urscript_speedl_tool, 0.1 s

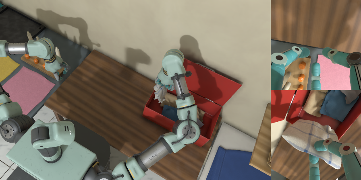R 243 959 621, 8 99 15, -46 17 -87, 67, tips 0 -109 131, 9 1 141, -8 1 141. L -297 1097 740, 16 98 7, 14 5 -99, 27, tips 0 22 146, 19 -11 147, -18 -10 146. Base. Camera 1232, 9 85 52, 99 -10 0

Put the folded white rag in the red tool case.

speedl(in_tool([0.032, 0.017, 0.142, 0.00, 0.00, 0.00]), a=5) # right
rq_move(161) # right
set_thumb([0.000, 0.000, 0.000]) # right
set_index([0.000, 0.000, 0.000]) # right
set_middle([0.000, 0.000, 0.000]) # right
speedl(in_tool([0.000, 0.000, 0.000, 0.00, 0.00, 0.00]), a=5) # left
rq_move(206) # left
set_thumb([0.000, 0.000, 0.000]) # left
set_index([0.000, 0.000, 0.000]) # left
set_middle([0.000, 0.000, 0.000]) # left
set_base([0.000, 0.000, 0.00])
